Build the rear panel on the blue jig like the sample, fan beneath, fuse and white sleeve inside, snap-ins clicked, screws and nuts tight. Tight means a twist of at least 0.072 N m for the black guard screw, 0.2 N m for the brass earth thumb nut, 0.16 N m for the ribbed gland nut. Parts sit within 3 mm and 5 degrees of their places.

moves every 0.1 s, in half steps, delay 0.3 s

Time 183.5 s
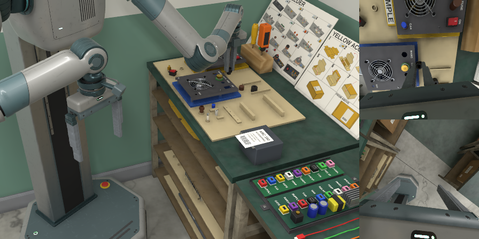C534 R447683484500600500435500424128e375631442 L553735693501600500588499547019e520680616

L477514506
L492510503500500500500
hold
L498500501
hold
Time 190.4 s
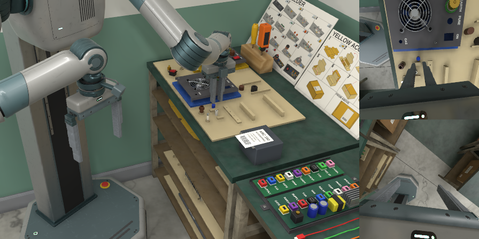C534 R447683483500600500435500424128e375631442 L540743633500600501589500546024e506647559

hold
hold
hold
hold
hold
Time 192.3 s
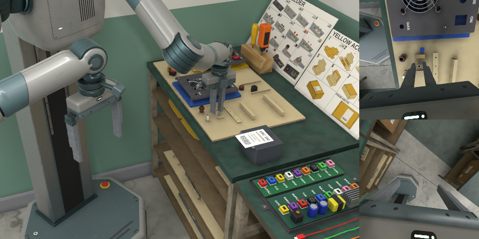C534 R447683483500600500435500424128e375631442 L540749627500600500589500546024e503649558

hold
hold
hold
L498500501500500500496
L498500501500500500504
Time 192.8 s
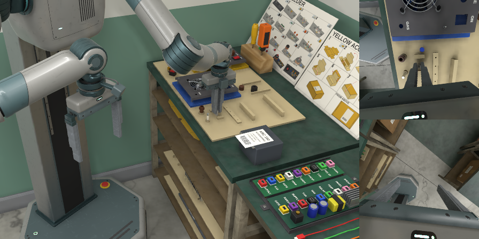C534 R447683483500600500435500424128e375631442 L540749627500600500589500546011e503649558

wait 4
L499492503
L499484506
L500468522
L501454545e534484515
L503450583
L504454613
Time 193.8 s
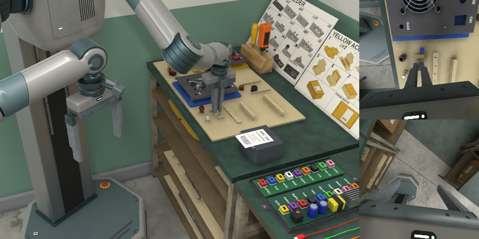C534 R447683483500600500435500424128e375631442 L540747627500600500589500546011e503649558

L504462635
L504466642e580524598
L504470642e579524606
L506474641e573522612
L504478642e566526617
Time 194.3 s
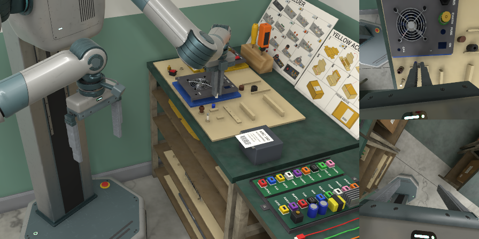C534 R447683483500600500435500424128e375631442 L541737650500600500589500546011e517651571

L504480639
L503482633
L502484621
L503492601
L502500578
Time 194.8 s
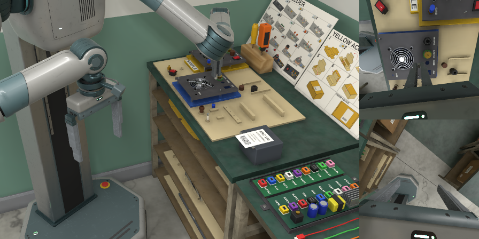C534 R447683484500600500435500424128e375631442 L542733680500600500589500546011e532656597

L501508548
L498512523
L498510508
hold
hold
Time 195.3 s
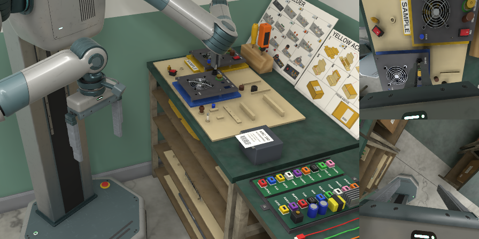C534 R447683484500600500435500424128e375631442 L543733696500600500589500546011e535660612

hold
hold
hold
L499498498
L498498497
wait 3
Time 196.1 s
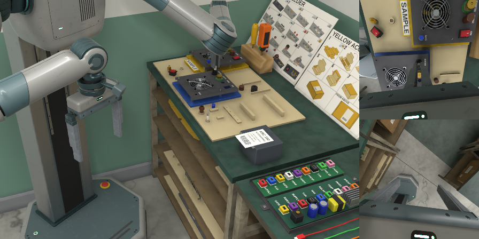C534 R447683484500600500435500424128e375631442 L542734696500600500589500546011e535660612

L497500502
L495504503
L495506503e501496502
L497506502
L498504501
hold
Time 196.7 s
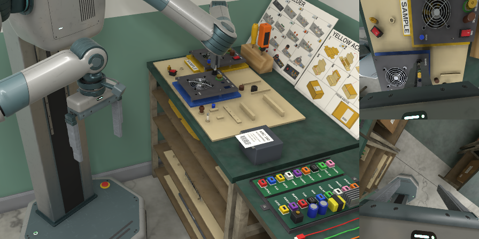C534 R447683484500600500435500424128e375631442 L542735696500600500589500546011e535661612

hold
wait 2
L498502501
L498508501
L498512501
L498512501
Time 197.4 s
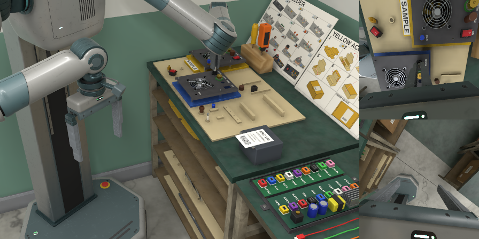C534 R447683484500600500435500424128e375631442 L542735696500600500589500546011e535660612

hold
L497504499
L497504499
L498504501
L498504501
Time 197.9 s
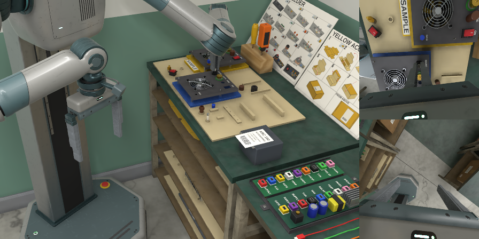C534 R447683484500600500435500424128e375631442 L542738696500600500589500546011e534661612

L498498501
hold
hold
hold
hold
hold
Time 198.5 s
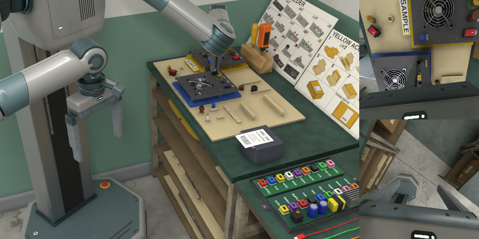C534 R447683484500600500435500424128e375631442 L542738696500600500589500546011e534662612

L498498501500500500510
L498498501500500500509
hold
L498488501
L500476500500496500519
L505466497500482500500
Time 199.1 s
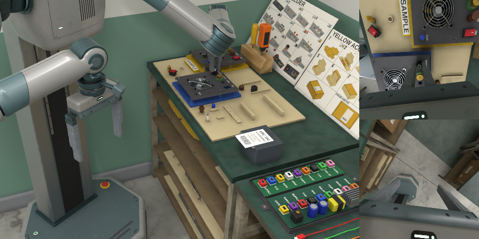C534 R447683484500600500435500424128e375631442 L542738696500600500589500546020e534662612

L513466494500464500500
L527478487500438500500
L542494479500416500500
L551506473498402501500e530434484
L555512470500398500500e528434488
